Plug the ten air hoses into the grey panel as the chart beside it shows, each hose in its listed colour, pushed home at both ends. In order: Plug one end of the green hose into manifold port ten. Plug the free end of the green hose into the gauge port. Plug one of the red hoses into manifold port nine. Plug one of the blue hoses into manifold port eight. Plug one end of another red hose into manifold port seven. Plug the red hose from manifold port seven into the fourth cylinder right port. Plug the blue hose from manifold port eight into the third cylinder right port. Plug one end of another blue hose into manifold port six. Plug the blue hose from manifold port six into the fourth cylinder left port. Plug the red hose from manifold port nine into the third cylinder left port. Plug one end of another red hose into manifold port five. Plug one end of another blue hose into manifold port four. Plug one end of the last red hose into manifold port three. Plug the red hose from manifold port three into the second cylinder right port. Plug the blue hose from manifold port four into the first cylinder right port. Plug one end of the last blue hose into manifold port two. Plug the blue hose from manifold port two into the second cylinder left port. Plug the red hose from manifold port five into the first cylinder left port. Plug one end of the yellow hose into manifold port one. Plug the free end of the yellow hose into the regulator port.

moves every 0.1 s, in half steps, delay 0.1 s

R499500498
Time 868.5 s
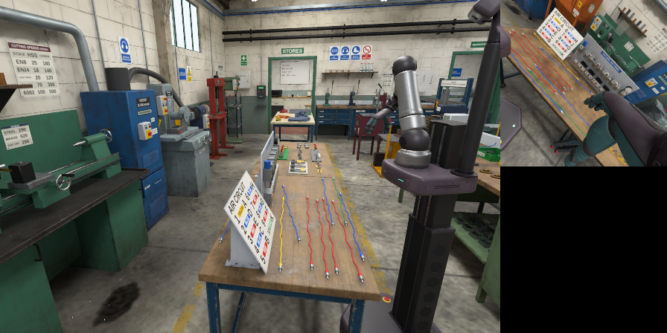C518 R687578646500600500401500490096t515488623i521606624m504606625r487607622l472604602e677491582

Rm500498500
Ri498500500m500481499r500489501l500498501
Ri496500500m500456485r500458494l502476507
Ri495500500m502445462r502437467l506446496
Rm502459456r503449447l507439468
Ri498500500m502482469r502477457l505461455
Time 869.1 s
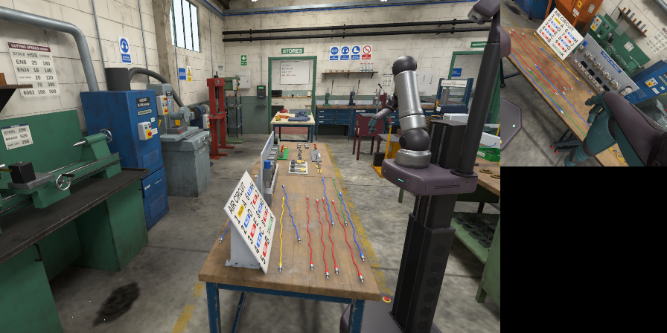C518 R687578646500600500401500490076t515488623i517605624m505553599r488550603l476563606e677491582

Rl501489465
Rm500499494r500500496l500501484
Rt500501500i500499500m500500495r500500495
R499492498t500512501i500489501l501500497
R499484498t500514501i500488501
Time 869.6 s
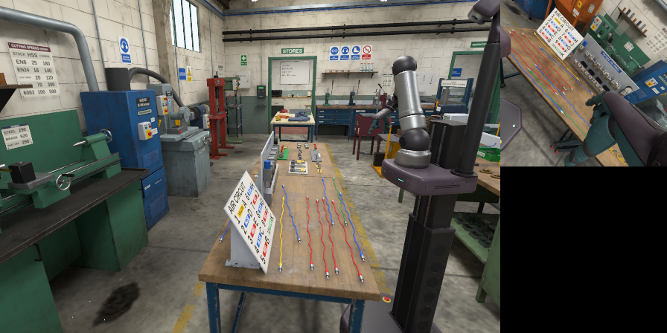C518 R687578646500600500401500490070t515489623i516604624m506544575r490540568l478539561e677491582

R499474498t500513499i499485495
R499470496t500511493i500486488
R499476496t501513485i501487483
R499486498t500511485i501490488
Rt501511489i501490494
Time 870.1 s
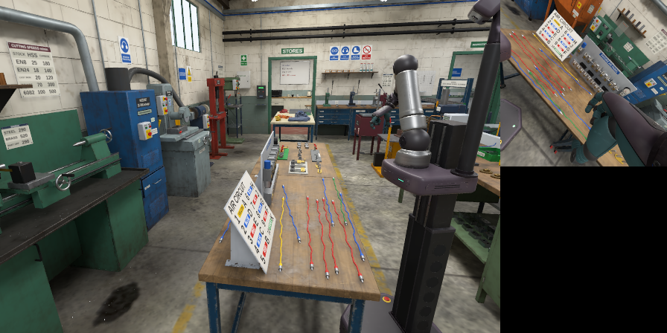C518 R687574645500600500401500490034t516512614i516579610m506544574r490540566l479539560e677490580

Rt501510495i501490499
Ri501495500
Rt500503499i500496500
hold
hold
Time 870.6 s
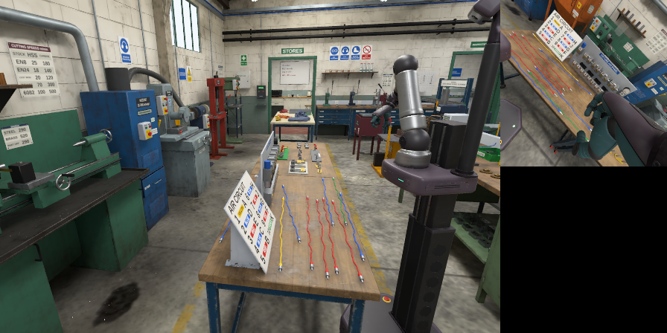C518 R687573646500600500401500490017t517523606i517568608m506544574r490540566l479539560e677490580

R499498496t500503500
Rt500501500i500498499r500501499l500500499
Rt500505499i501494498m500500498r500501498l500500498
Rt500501500i500498500m501500500r500501500l500500499
Ri500502501m500500501r500500501l500500501
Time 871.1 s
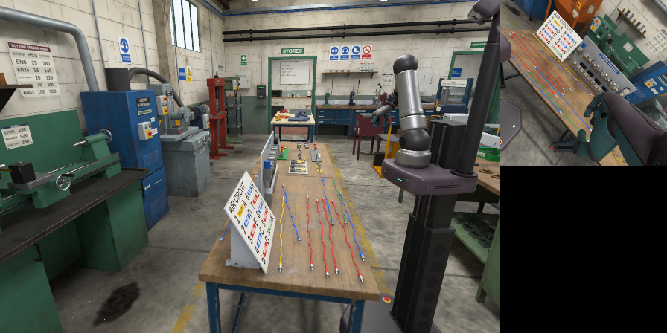C518 R687573645500600500401500490012t517526606i518564607m506543573r490540565l479539559e677490580

Rt501499501r500500501l500500501
hold
R498500499
R498510499e500510500
R499524498e500524500
R499534498e500536500
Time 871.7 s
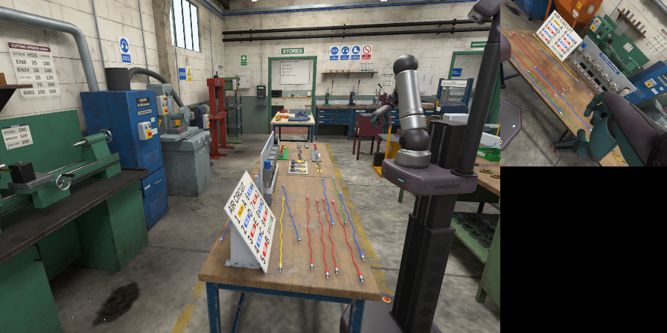C518 R687573645500600500401500490014t517526607i518568608m506543574r490540566l478539560e677490580

R499530498e499534498
hold
hold
hold
hold
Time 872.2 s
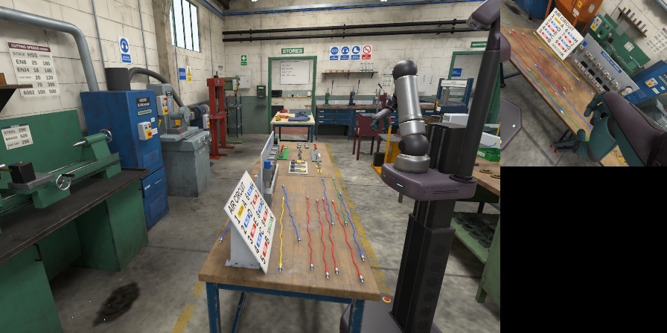C518 R687579645500600500401500490014t518526607i518568608m506543574r490540566l478539560e677496579

B500499500
B498493498
R499500498 B495484494
B492474490
B489466487
B487457485
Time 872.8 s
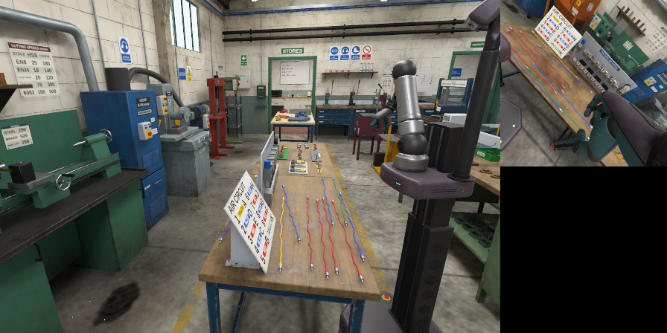C518 R690579650500600500400500491014t518526607i518568608m506543574r490540566l478539560e679496585

B484450482
B482443480
B480439478
B479435476
B478432475
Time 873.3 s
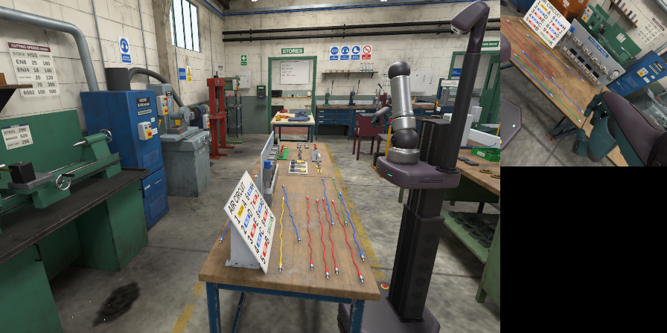C518 R701579674500600500400500497014t518526607i518568608m506543574r490540566l478539560e687496613

B478430475
B478431475
B479433475
B479436476
B481439478
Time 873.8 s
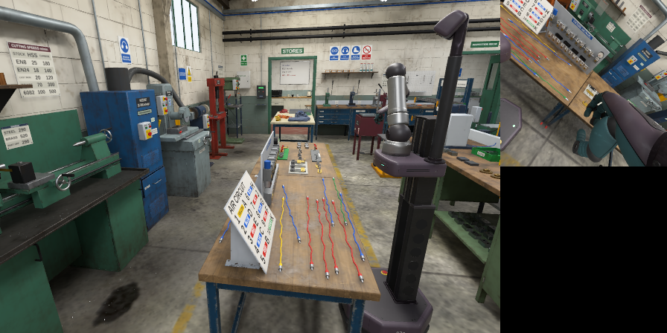C518 R723579713500600500400500507014t518526607i518568608m506543574r490540566l478539560e702496650

B482445480
B485451482
B487459485
B490467488
B493476492
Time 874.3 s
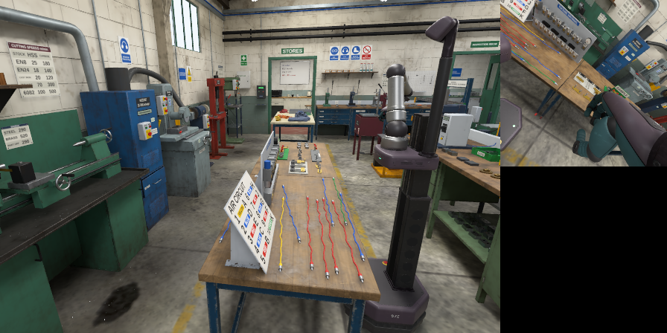C518 R740579737500600500401500513014t518526607i518568608m506543574r490540566l478539560e716496677

B496486495
hold
hold
hold
hold
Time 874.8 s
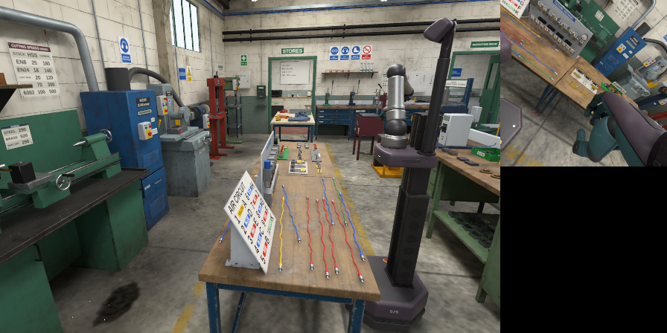C518 R746579744500600500401500515014t518526607i518568608m506543574r490540566l478539560e719496683

hold
hold
hold
hold
R494502495500504500500
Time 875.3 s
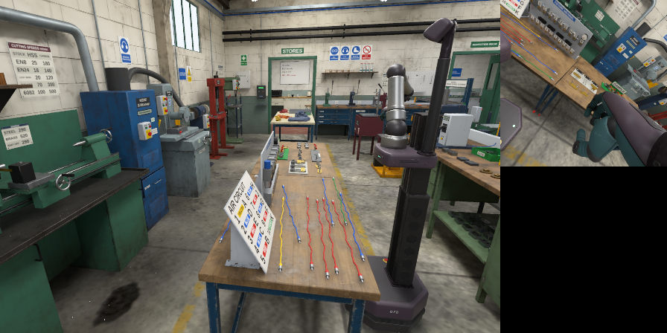C518 R746579745500600500401500515014t518526607i518568608m506543574r490540566l478539560e719496683

R488508495498510501500
R476518491498520501500
R467526489496530501500
R457532484496538501500
R452538481494544502500
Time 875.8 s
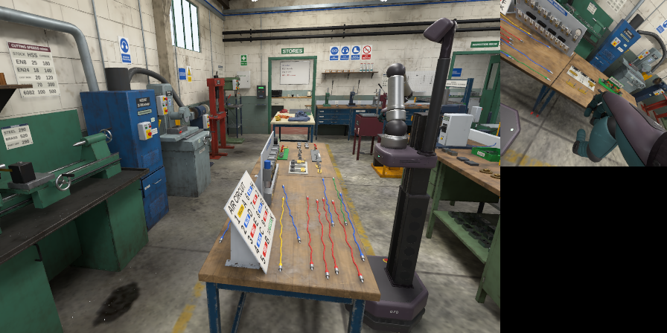C518 R742582743499600498404500527014t518526607i518568608m506543574r490540566l478539560e718495681

R448540480494548502500
R446542481494550502500
R446542481497550503500
R446542481497550503500
R448542480497550503500
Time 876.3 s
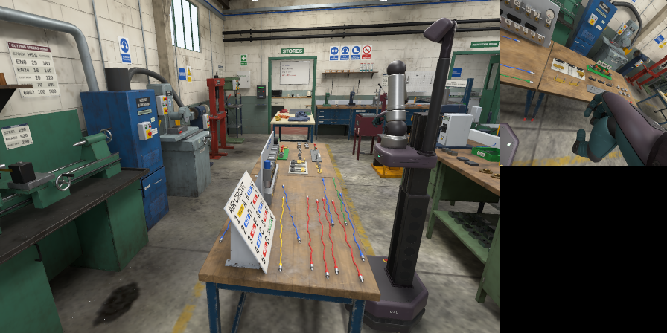C518 R732590740497600495417500555014t518526607i518568608m506543574r490540566l478539560e714491672

R448542480497550503500
R448542480497548505500
R448542480497548505500
R448542480497548505500
R448542480497550505500
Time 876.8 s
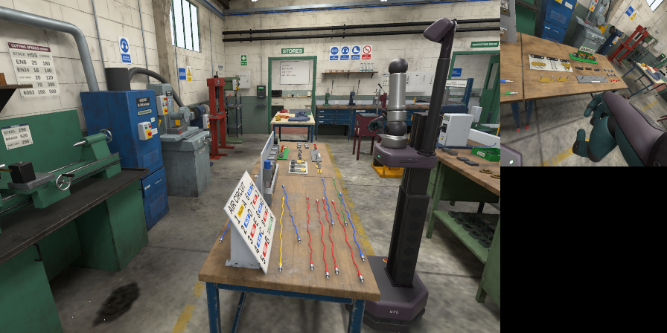C518 R720600736491599494444500583014t518526607i518568608m506543574r490540566l478539560e711489663

R448542480497550505500
R448542480498550507500
R448542480498548507500
R450542480500548506500
R452538481499544504500
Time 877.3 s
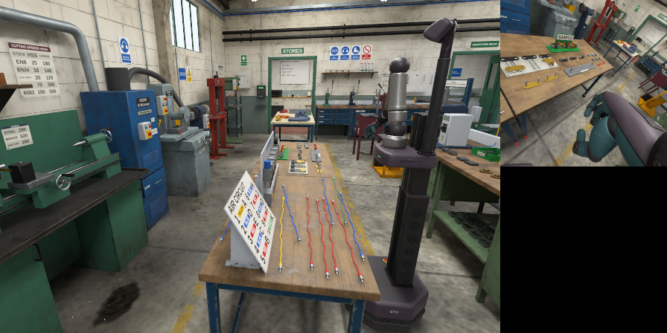C518 R709609732485599497477499597014t518526607i518568608m506543574r490540566l478539560e710488658

R457534482499540504500
R461532483499538504500e476502510
R463532482499536504500e459504517
R464532484499536504500e443508518
R464530486499536504500e426512518
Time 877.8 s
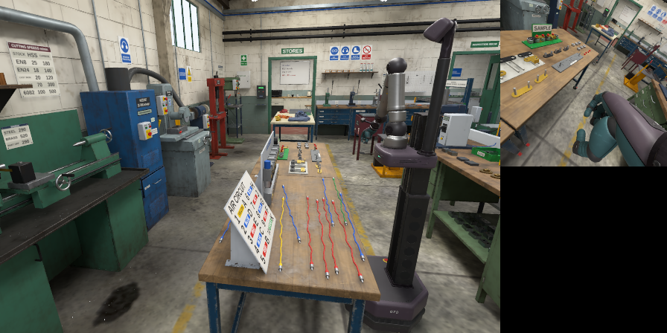C518 R700616728481598501505500600014t518526607i518568608m506543574r490540566l478539560e707488659

R469530487499534504500e405518512
R471526488501530504500e379526501
R471524488502528501500e360538488
R465528488503532503500e329558468
R455532484503540503500e311582443
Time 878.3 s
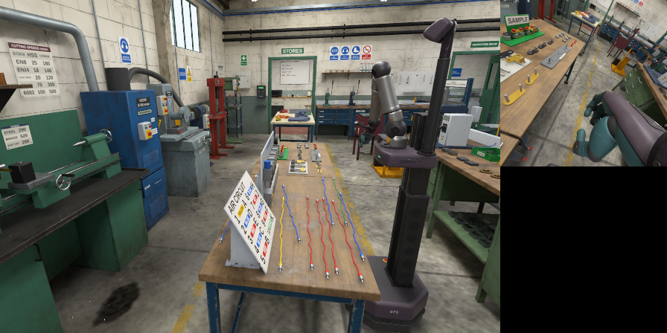C518 R694622726480598505528500596014t518526607i518568608m506543574r490540566l478539560e686492661

R450538482504546505500e314602419
R446538481504548505500e343606404
R448540480506550505500e383596404
R450542480506550505500
R450542480506550505500
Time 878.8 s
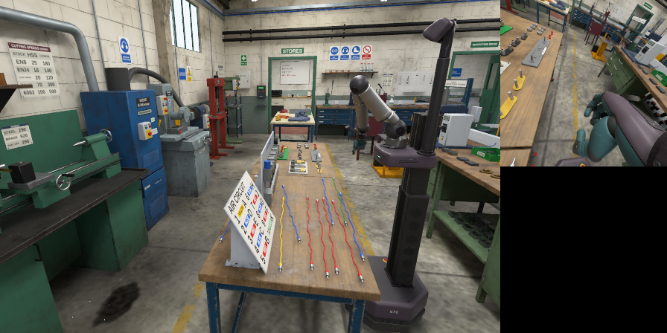C518 R683630722480597515557499582014t518526607i518568608m506543574r490540566l478539560e652511645

R448544480504550505500
R448542480504550505500
R448544480504550505500
R448542480506550505500
R448542480506550505500
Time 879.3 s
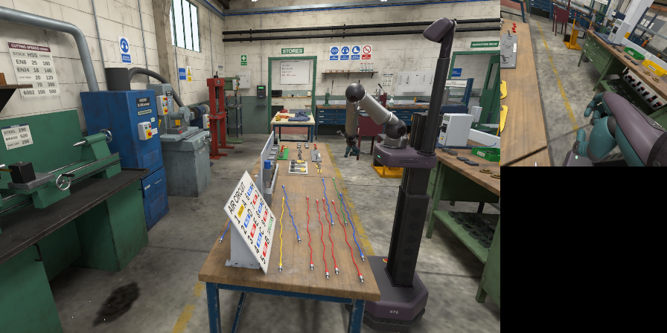C518 R672639718484596525583499556014t518526607i518568608m506543574r490540566l478539560e644521635

R448542480505548503500
R448544480505548503500
R446544481505548503500
R446544481505550503500
R447542483505550503500e489518581
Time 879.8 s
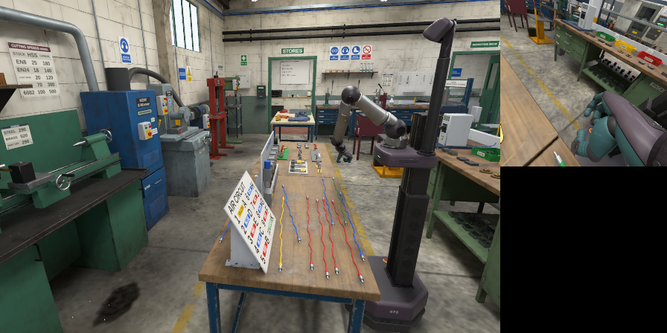C518 R661648714492594534597499524014t518526607i518568608m506543574r490540566l478539560e640525642

R447542483504550501500e491522586
R451544484504546501500e490530585
R453548483504544501500e487538579
R462558486504534501500e485546576
R472566490502526501500e485554576
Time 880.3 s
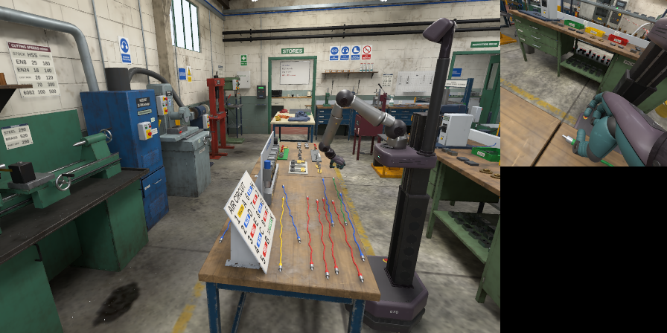C518 R650657711505592538599499490014t518526607i518568608m506543574r490540566l478539560e638530658

R486574496e488558569
R493572498501508502500e488558558
R500560500e493548544
R502544499e495536533
R504526499e500518521
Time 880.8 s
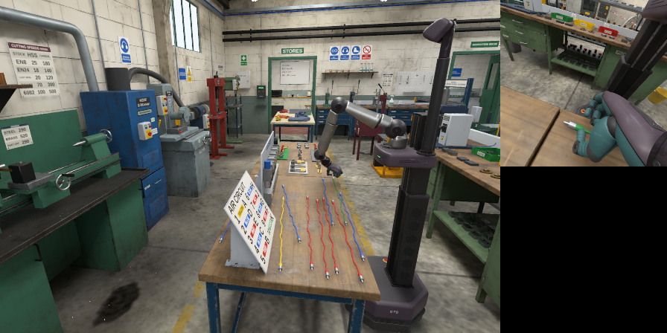C518 R648671710508592539598500480014t518526607i518568608m506543574r490540566l478539560e635542671

Re499510511
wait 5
R502498501
hold
R504498501
hold
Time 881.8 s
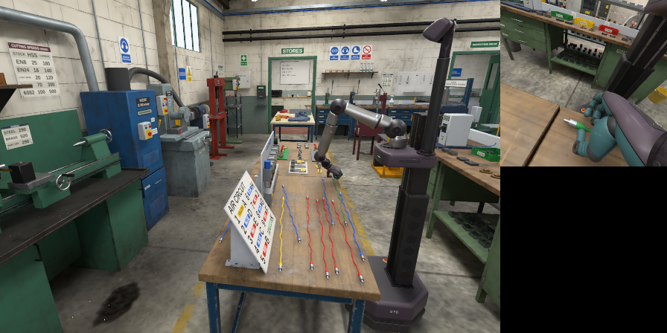C518 R648674710508592538598500481014t518526607i518568608m506543574r490540566l478539560e635544674

hold
hold
R504504505t500503500i500497500
R505512509500498500500t500504499i500496499m500500499r500500499e503510516
R506520513t500503500i500497500m501500500r500499500e503518524
R505526511500496500500t500505498i501495498m500500499r500500499l501500499e502524529
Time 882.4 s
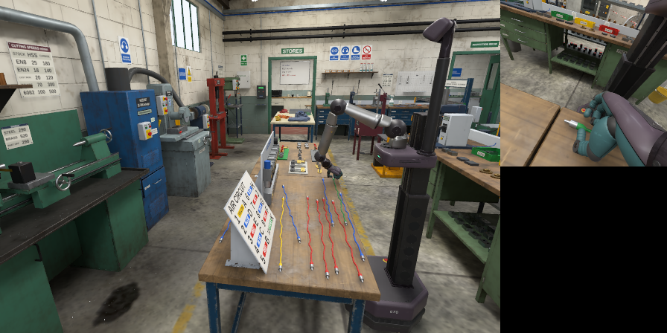C518 R648674711508592539598500481011t518528607i518565608m506543574r490540566l478539560e635545675

R505528509t500501500i500500501m500500501r500500501l501500500e502524527
R504528505t500502499i501497499m500500499r500500499l500500499e501524523
R502522501t500498501i500502501m500500501r500500501l500500501e503520522
R502516499e504516520
R502510499i499502501e502512512
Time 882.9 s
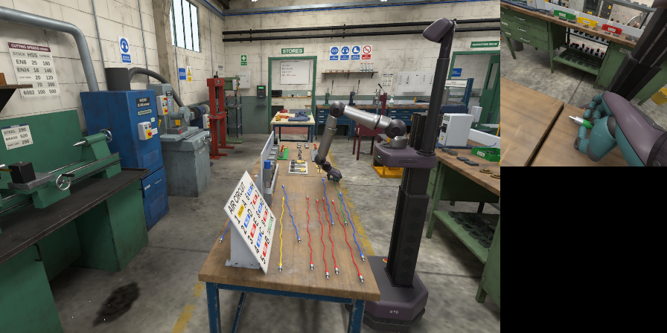C518 R649680712507592539598500483006t518531605i518562607m506543573r490540566l479539559e635549680

Rt500497502i499503501
Rt499497502
Rm500501501
Ri499504502
Rt498496503i498504502
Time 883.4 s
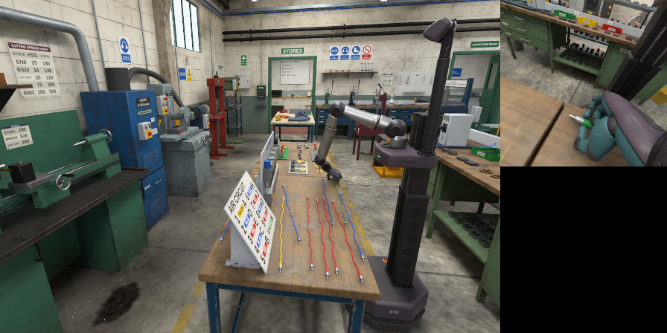C518 R649680712507592539599500483007t518531605i518563606m506543574r490540567l479539560e636549681

Ri498504503
Rt498495504i498504503
Rt499498503i499500503
Rt499501502i500497502
Rt499502501i500496501e504508513
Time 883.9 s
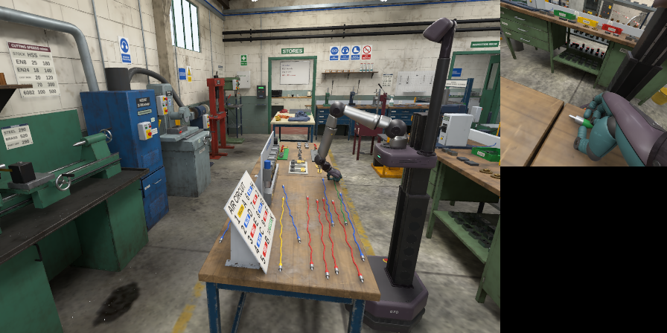C518 R649680712507592539598500483007t518531605i518563607m506544574r490540567l479539560e636549681

Rt500504500i501495500
hold
Ri500496501
Rt499504498i500495498m500500499r500500499l500500499
Rt500512494i502489494m500500497r500500497l501500497
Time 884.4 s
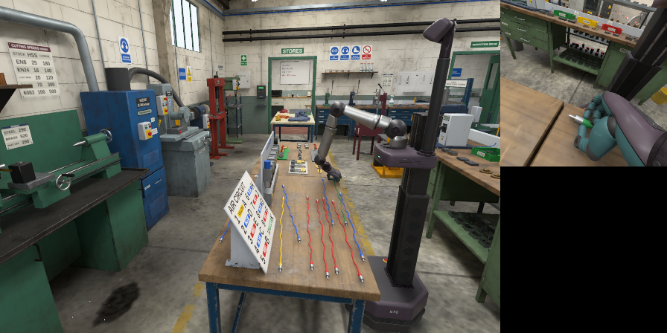C518 R649680712507592539598500483003t519533606i519559607m506544575r490540567l479539560e637549683

Rt502519489i504483489
Rm500500497r500500497l501501497
Rt501518491i503483491m500500497r500500497l501500497e504506511
R502508499m500500497r500500497
Rm500500497r500500497l500500498
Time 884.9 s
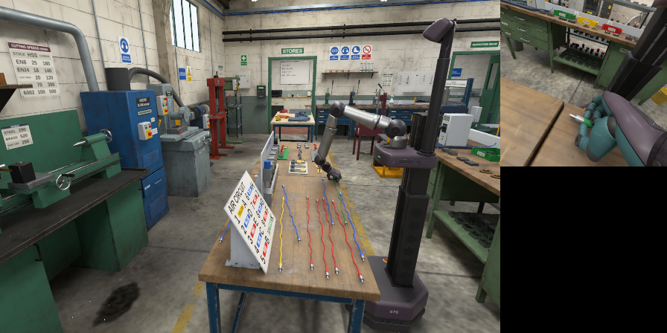C518 R649680712507592539598500483001t519535604i519558606m507544570r490540563l479539556e637550683

hold
Rm500500497r500501497l500500498
hold
Rm500500497r500501498l500501498
hold
Rm500501497r500501498
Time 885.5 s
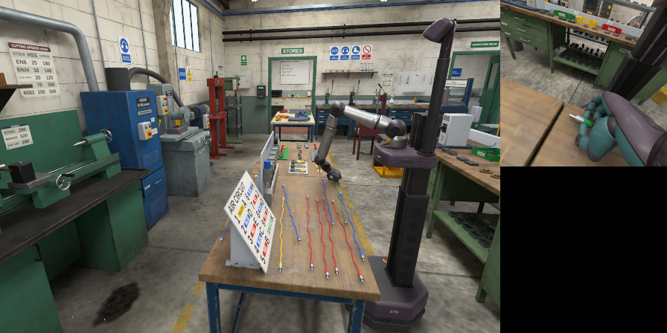C518 R649680712507592539598500482001t519535604i519558606m507544565r490541558l479540552e637550685

hold
Rr499501499l500501499
R502506499
R502496499
R502480499t502518490r500501499l500501500
R498456501498498501500
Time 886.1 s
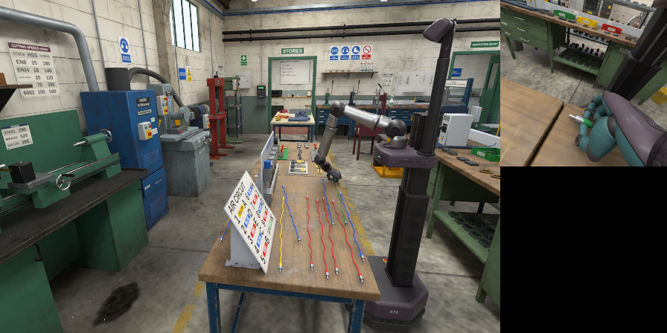C518 R648680712507592539598500482001t518535605i519558607m507545562r490542556l478541551e637549685

R492432500500492500500t502515491i503485491r500501499
R479414500500484500500t502511495i502489494m500500499r500501499l500501499
R466412498500474500500t501507497i501492496
R449418497500466500500
R438430496500458500500l501499500
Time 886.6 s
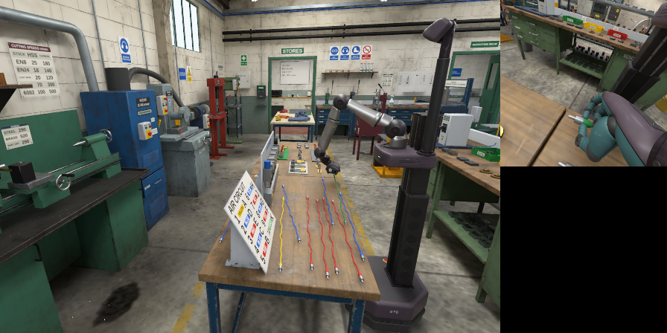C518 R645667712504592539600500490001t518535605i520558607m507545562r490543555l478543550e641538682

R432448498500454500500
R430464498500452500500e498476459
R429482499498450501500e491490463
R427490499498450501500
R429496499500450500500
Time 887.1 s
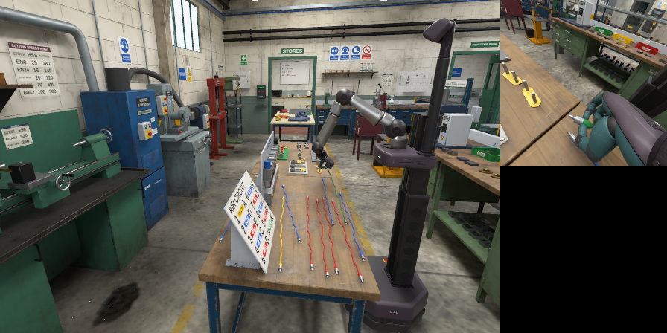C518 R631657712492592537598500522002t518534606i518558607m507545561r490543555l478542550e642530674

R429500499500452500500
R429500499500450500500
R429500499500450500500
R429498499500450500500
R429498499500452500500
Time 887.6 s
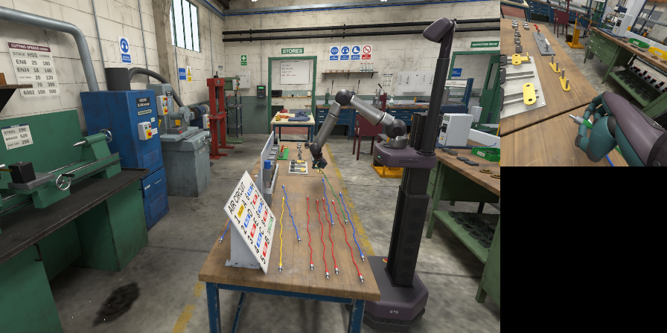C518 R613656711479593531581500558002t518534606i518558607m507545561r490543555l478542550e640530669

R429498501500452500500
R427500501498450501500
R427500501498450501500
R429500501499450498500t501509496m500500501r500500501
R429504501500450500500t501511494i502490494
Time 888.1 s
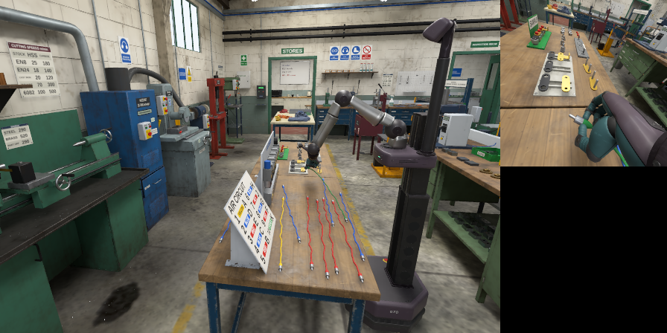C518 R599657711470593521559500581002t518534606i518558607m507545561r490543555l478542550e639531667

R427510501500452500500t501514493i502488493
R427516501500452500500t501511494i502490494e486524496
R423520502500458500500t501513493i502488493e483532499
R420524506500464500500t502515492i503486492
R417526509500474500500t502517490i504484490
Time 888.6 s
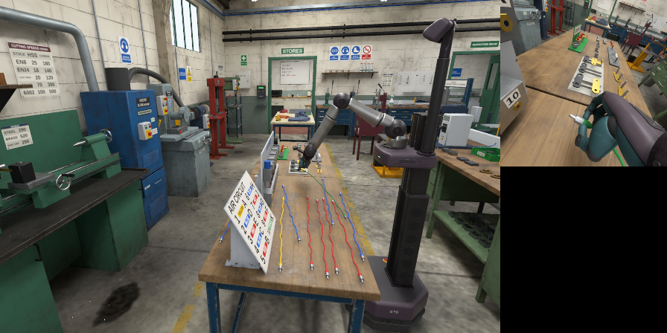C518 R583659711466594510528500596001t518535605i518558607m507545562r490543556l478542550e637535667

R416526513t502519489i504483489
R420524512
R430516511i504482489
R444510509t502519489
R462504507t502520488i504481488
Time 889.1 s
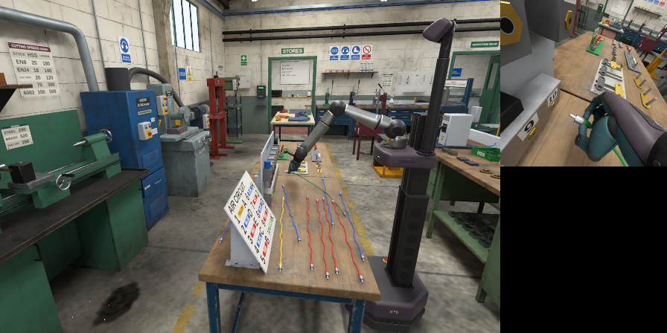C518 R564665713466594506517500599001t519535606i518558607m507545562r490543556l478542550e633546670

R476502505i504481487
Rt502517490i504483489r500500499
Rt501513493i502487492m500500499l500501500
Rt501509496i502491495
hold
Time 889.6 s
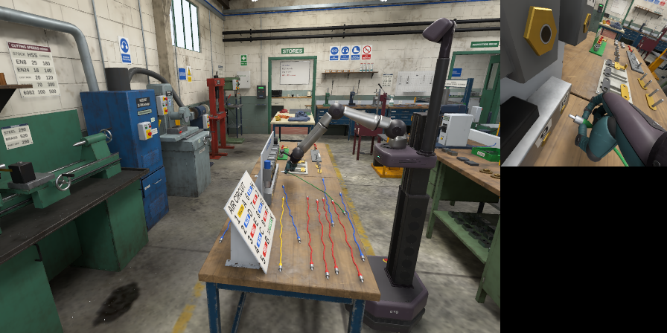C518 R560665713465594506517500599001t518535606i522558608m507545562r490543555l478542550e632550672

hold
hold
hold
hold
hold
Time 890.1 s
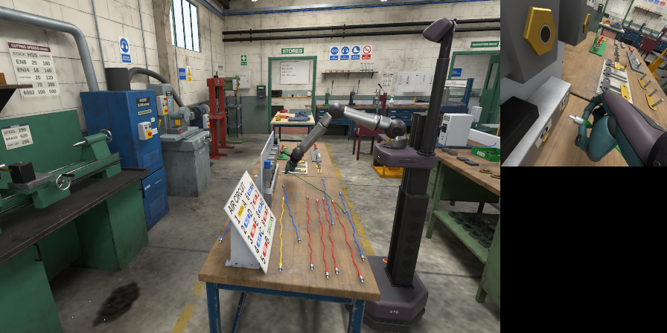C518 R560665713465594506517500599001t518535606i519558608m507545561r490543555l478543550e632550672

R499498504
R494498506500504500500
R488498510500506500500
R486498510500508500500
R486498509
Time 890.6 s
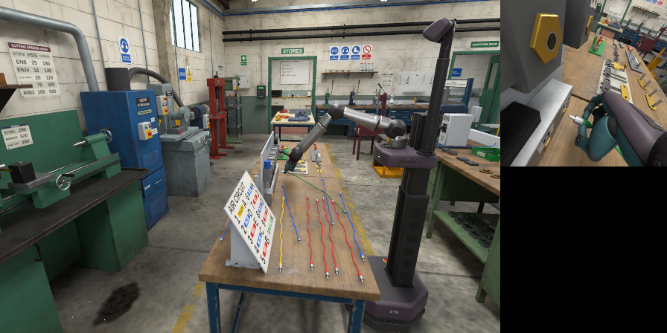C518 R559665715465594507519500598002t518535606i519558608m507545561r490543555l478543550e632551672

R487496504499502502500
R488494502500500506500
R489492499501500510500
R494492500503500510500
R493490498503500510500t502511494i501490494m500500501l501499501
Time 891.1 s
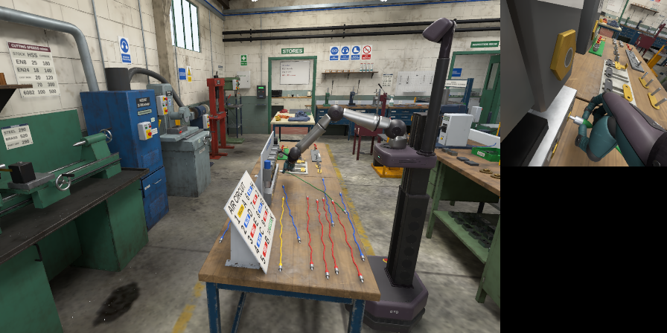C518 R556665715463592508521500598002t518535606i519558608m507545561r490543555l478543550e631553673

Rt503513493i502488493
Rt503515491i502486491
Rt503517490i501483489
Rt503519489i498480486
Rt505520487i501479485
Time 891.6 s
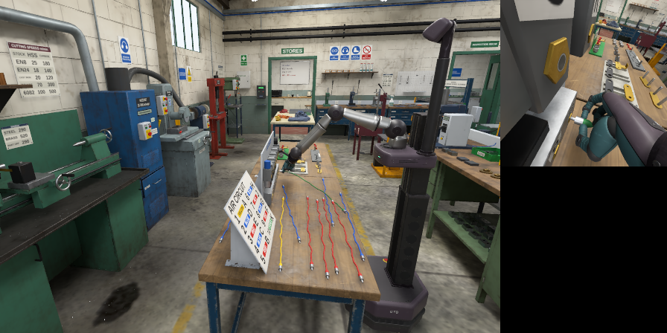C518 R555664715460591509521500598001t517535606i520558608m507545562r490543555l478542551e631553672

hold
Ri505481486
hold
hold
R499496502500498500500
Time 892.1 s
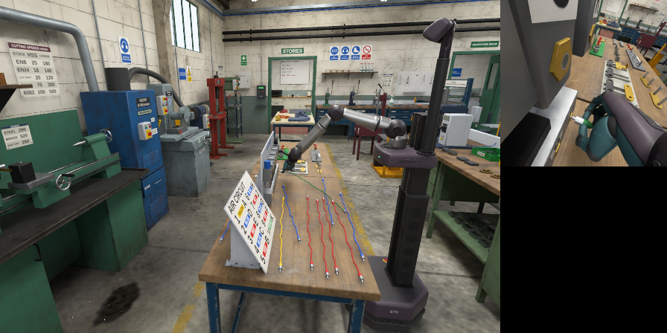C518 R555664715460591509521500598001t517535606i518558608m507545562r490543555l478542551e631553671

R497496503500496500500t505524484i505478483
R493494504t505525483i506477482
R487494504500496500500
R480492502
R479494500
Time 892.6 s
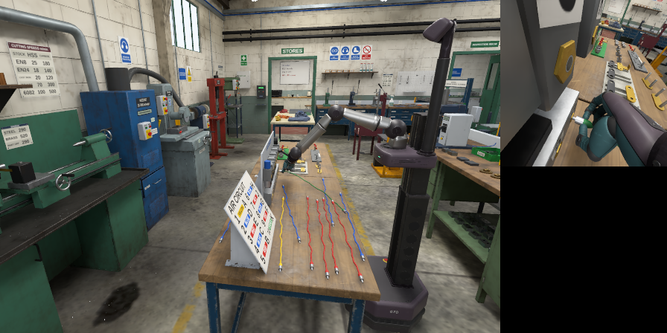C518 R554664715460591508519500598001t517536606i518558608m507545562r490543555l478542551e631553672

R475490499
R472490498
R470490499t505525483
R474492497
hold
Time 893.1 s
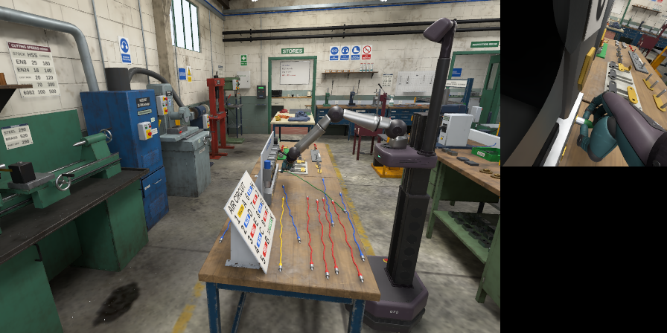C518 R552664716461592508519500598001t516536606i518558608m507545562r490543555l478542551e631555673

R480492496
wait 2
R489494497
R497496497
R505496496
R510498497
